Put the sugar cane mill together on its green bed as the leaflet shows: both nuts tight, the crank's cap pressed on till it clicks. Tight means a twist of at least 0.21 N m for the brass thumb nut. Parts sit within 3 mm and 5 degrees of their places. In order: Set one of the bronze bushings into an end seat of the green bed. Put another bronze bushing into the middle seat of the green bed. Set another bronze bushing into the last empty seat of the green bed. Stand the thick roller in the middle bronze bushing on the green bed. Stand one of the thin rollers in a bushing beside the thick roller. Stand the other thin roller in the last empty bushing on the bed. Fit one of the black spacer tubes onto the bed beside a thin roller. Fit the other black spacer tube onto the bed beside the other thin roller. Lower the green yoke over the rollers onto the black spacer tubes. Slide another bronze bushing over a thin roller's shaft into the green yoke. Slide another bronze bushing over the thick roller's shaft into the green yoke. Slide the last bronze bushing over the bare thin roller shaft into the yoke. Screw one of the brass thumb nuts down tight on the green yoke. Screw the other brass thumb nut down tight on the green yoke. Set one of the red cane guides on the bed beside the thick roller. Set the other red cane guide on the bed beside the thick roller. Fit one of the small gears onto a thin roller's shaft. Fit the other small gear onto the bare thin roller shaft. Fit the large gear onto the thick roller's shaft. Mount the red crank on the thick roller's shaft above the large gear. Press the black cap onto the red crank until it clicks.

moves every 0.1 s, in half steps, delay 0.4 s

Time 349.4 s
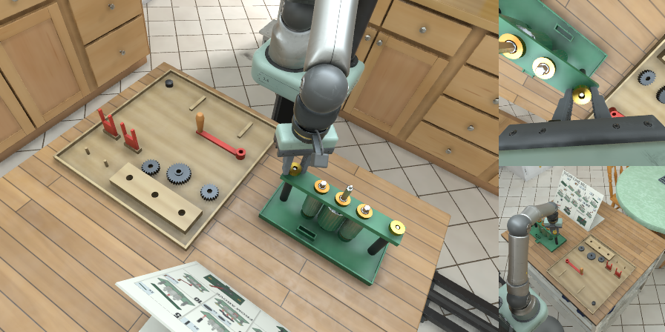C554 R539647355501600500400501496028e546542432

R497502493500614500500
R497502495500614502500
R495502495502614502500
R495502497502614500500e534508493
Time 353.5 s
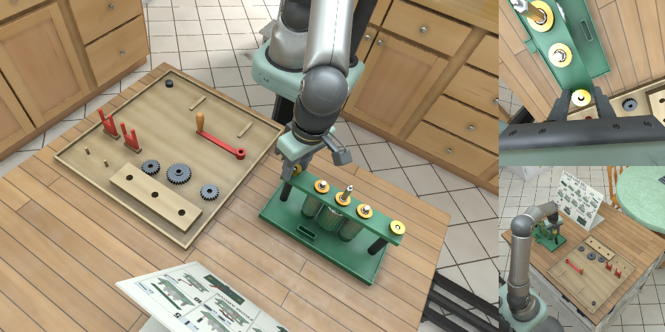C554 R539647354501600500428501431038e543543432

R500500500500388500500
R500500500498388500500
R500500500498386500500e479502502
R500500500498386500500
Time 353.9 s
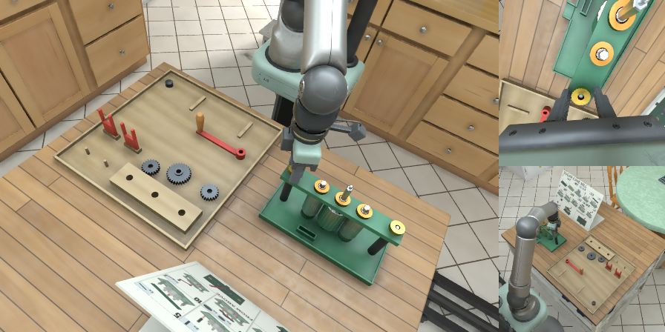C554 R539647354501600500506500400038e537543433

R500500498498394500500
R500500500500436500500
R500500500500478500500
hold
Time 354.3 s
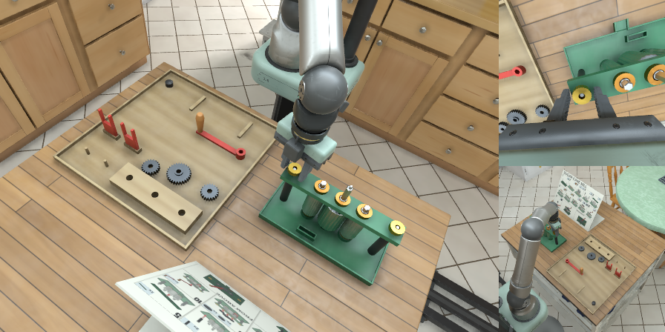C554 R539647354501600500580499441038e531544433

hold
R500500500500502500462
hold
hold
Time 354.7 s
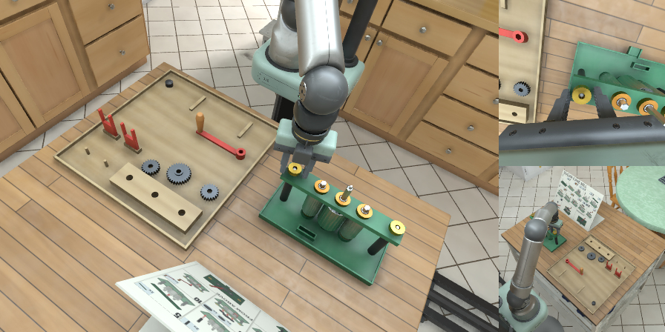C554 R539647354501600500597499477038e528545433

hold
R500500500500508500500
R500500500500548500500
R500500500502592500500
R500500500502610500500
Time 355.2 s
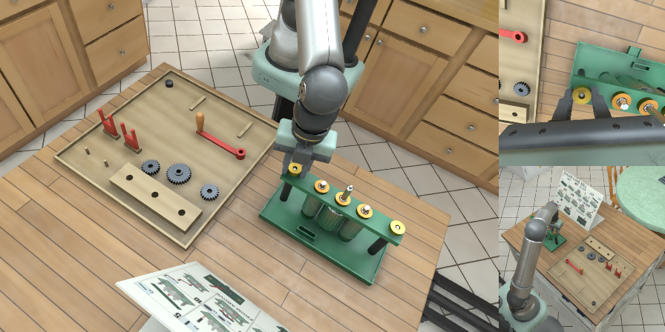C554 R539647354501600500597499476029e528545433

R500500500502612500500
R502500500502614500500
R502500498502614500500
R502500498502614500500
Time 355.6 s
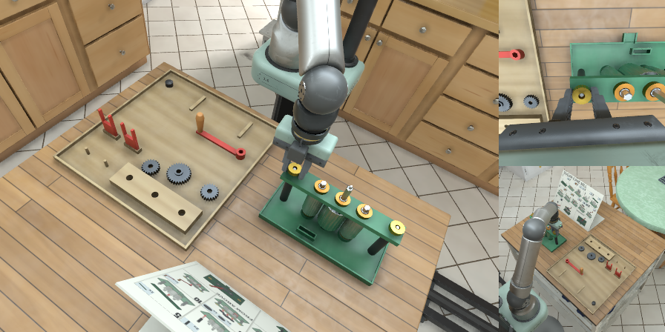C554 R539647354501600500582499443029e530544433

R502500498502614500500
R503500496502614500500
R503500496502614500500
R501500494500614498500
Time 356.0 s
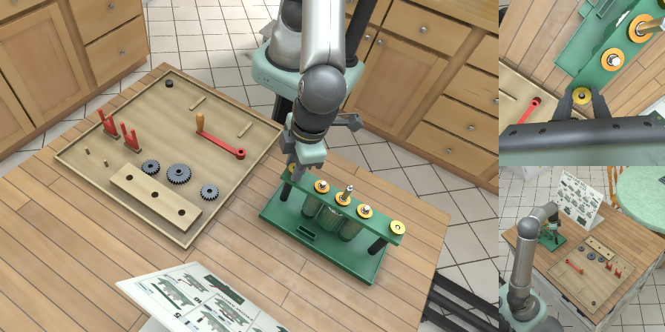C554 R539647355501600500510500401029e536543433

R501500494500614498500
R501500494500612500500e531502496
R501500494500612500500
R499500494500614500500
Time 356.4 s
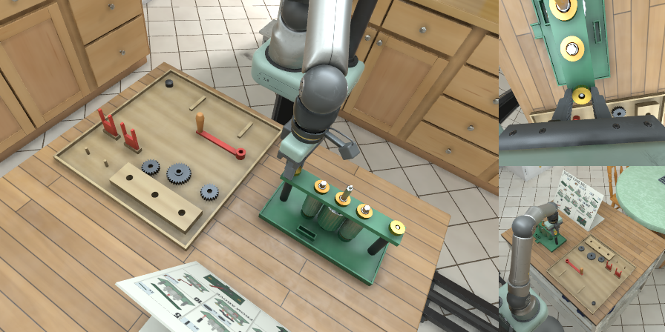C554 R539647355500600500430500428029e542542432

R499500494500614500500
R497500493500614500500
R497500493500614502500
R497500493500614502500
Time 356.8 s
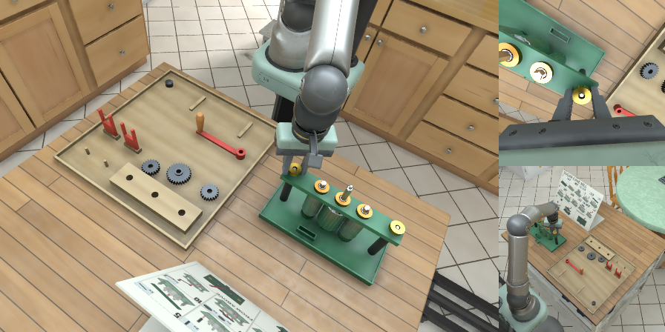C554 R539647355501600501400501507029e548542432

R497500495500614502500
R495500495502614500500
R495500497502614500500
R495502497502614502500e536508493
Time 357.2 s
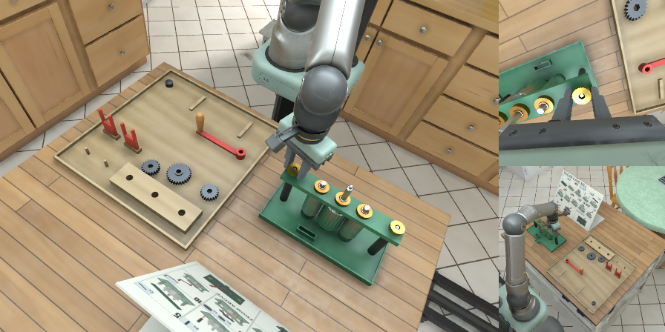C554 R540647355501600500441500581029e553543431

R496502497502614502500
R496502499502614500500
R496502499502614500500
R496502499502612500500
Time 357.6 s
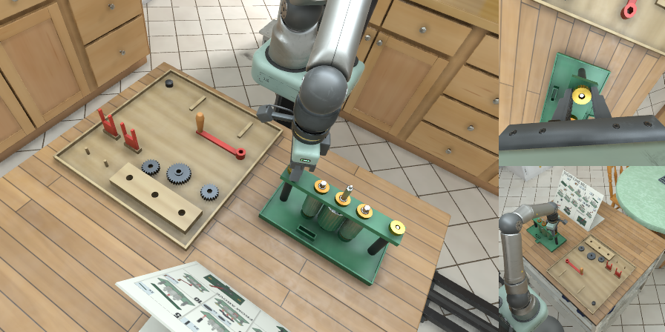C554 R540647355502600500524500597029e558544431

R498502500502604500500
R498500500502566500500
hold
hold
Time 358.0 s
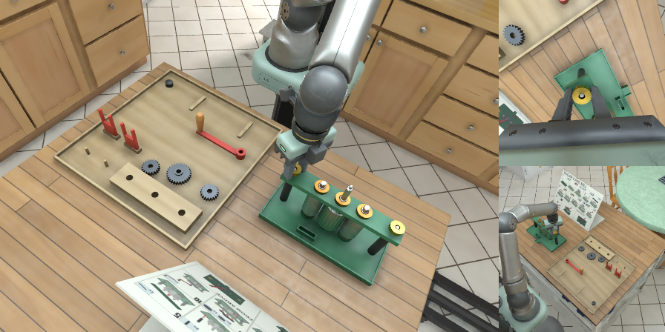C554 R540647354501600499590499544029e566546429

R498500500500500500500
R498500500500500500510
R500500500500500500509
hold
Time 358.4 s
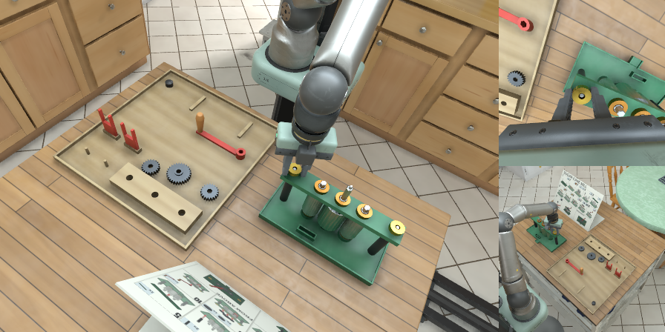C554 R539647354501600500600499495029e570547428

hold
R500500500500492500500
R500500500500452500500
R500500500500408500500
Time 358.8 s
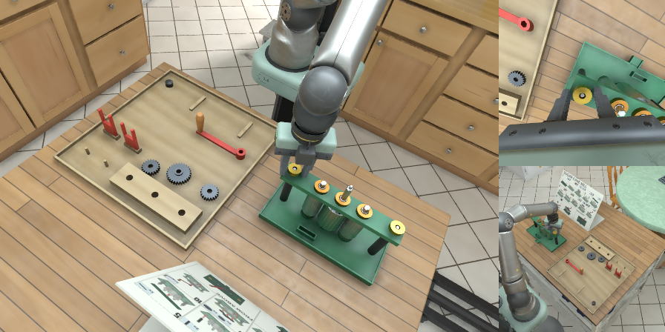C554 R539647354501600500600499495038e570547428

R498500500500390500500
R500500500498386500500
R500500500498386500500
R500500502500386500500
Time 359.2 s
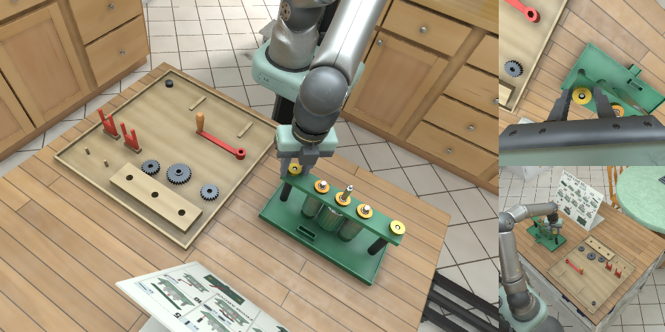C554 R539647354501600500598499520038e569547429

R500500500500386500500
R500500500498388500500
R500500500498388500500e479496502
R500500500500386500500
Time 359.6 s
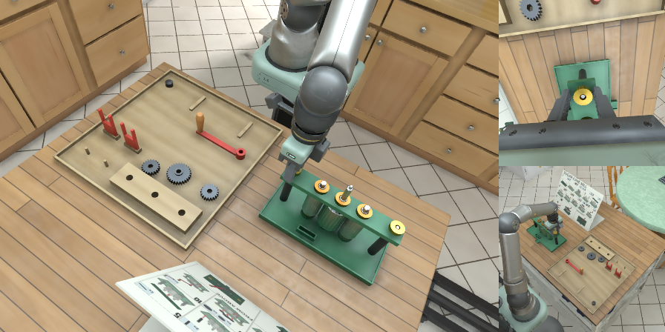C554 R539647354501600500548500588038e561544430

R500500500500386500500
R500500500500386500500
R500500500500386500500
R500500500500386500500
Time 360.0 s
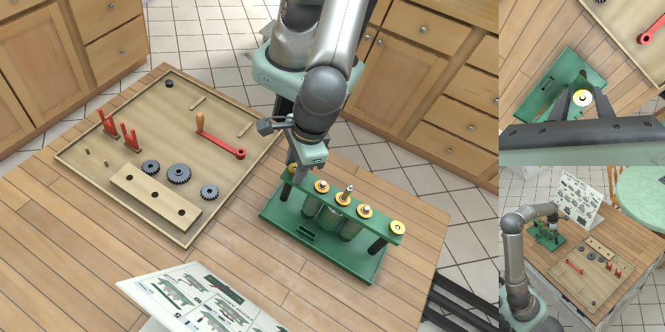C554 R539647354501600500464501593038e556543431

R500500500500388500500
R500500500500388500500
R500500500498386500500
R500500500498386500500
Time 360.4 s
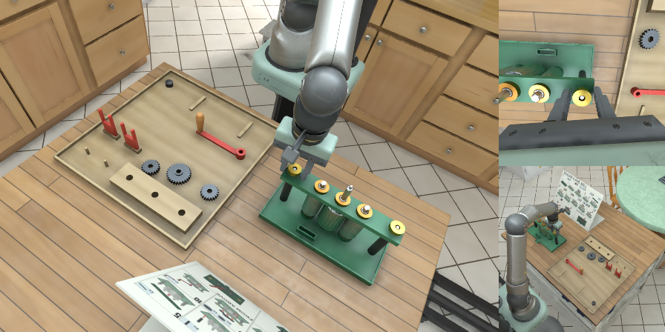C554 R539647354501600500405501532038e550543431

R500500500500386500500
R500502500500386500500
R500500500500386500500
R500500500500386500500
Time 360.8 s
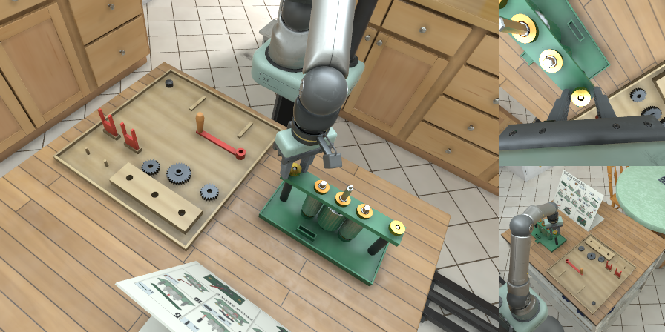C554 R539647354501600500414500448038e544542432

R500500500498388500500e481502502
R500500500498388500500
R502498500498386500500
R498500500500386500500
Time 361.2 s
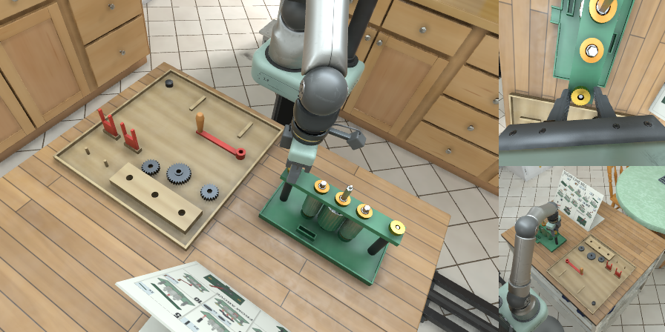C554 R539647354501600500485500401038e538543432

R500502500500386500500
R500502500498396500500
R500500500498436500500
R500498500500478500500
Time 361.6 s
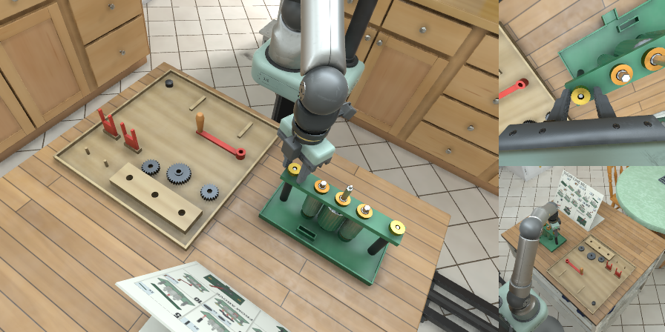C554 R539647354501600500566499425038e533543433

hold
hold
R500500500500500500462
hold
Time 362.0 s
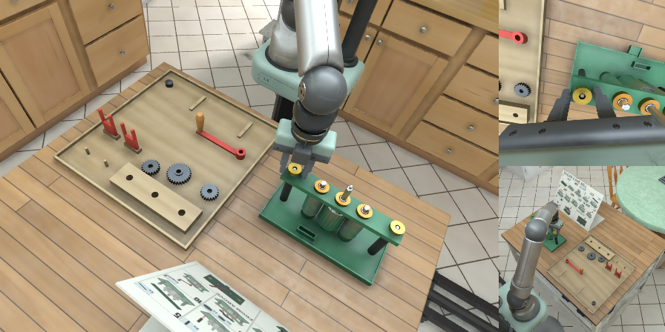C554 R539647354501600500597499476038e527545433

hold
hold
R500500500500508500500
R500502500500548500500
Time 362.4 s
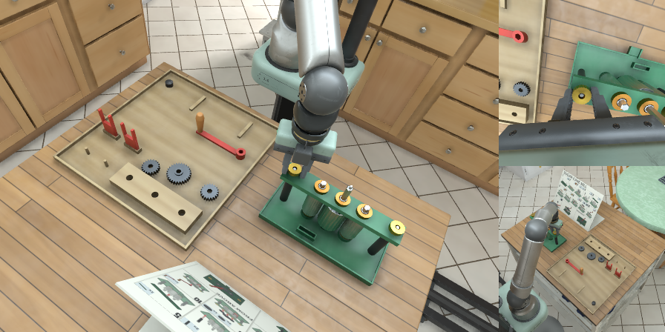C554 R539647354501600500597499477029e527545433

R500502500500592500500
R500502500502610500500
R500502500502614498500
R502502500502614500500
R502502498502614500500
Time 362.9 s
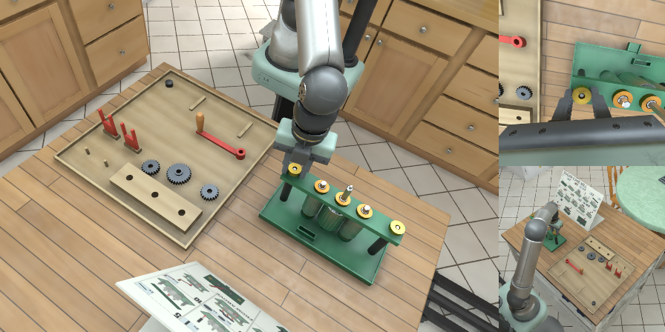C554 R539647354501600500592499462029e528544433

R502502498502614500500
R502502498502614500500
R503502496502612500500
R503502496502614500500e533500497
